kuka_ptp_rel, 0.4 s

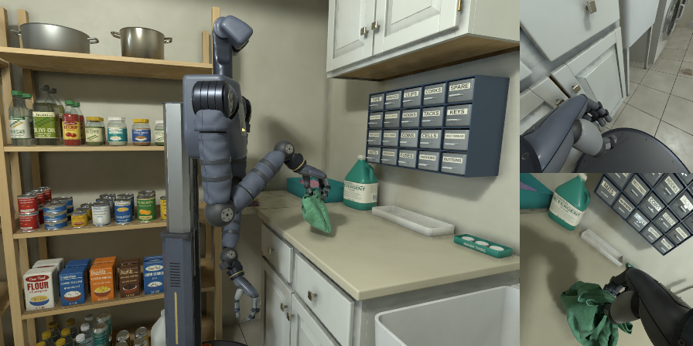R joints 0 0 -42 129 -15 -84 16, 396 21 1052, 16 7 -98, 92 36 18, 5, tips 16 41 122, 21 61 125, 4 63 124, -12 59 122, -28 60 109. L joints -3 2 -84 42 -72 -30 142, 139 -68 612, -13 -35 -93, -98 18 7, 25, tips 15 -27 124, 21 -67 125, 4 -67 125, -12 -67 122, -28 -69 109. Torso joints 876. Base. Camera 288 -1078 1286, -9 99 -13, 100 10 1

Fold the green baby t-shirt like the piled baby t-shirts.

R: PTP_REL {A1 0.88, A2 0.23, A3 -0.20, A4 -0.59, A5 0.67, A6 -1.16, A7 0.56}
R: GRIP(0.0)
L: PTP_REL {A1 0.05, A2 -0.13, A3 -0.07, A4 -0.30, A5 -0.19, A6 0.04, A7 0.32}
L: GRIP(24.6)
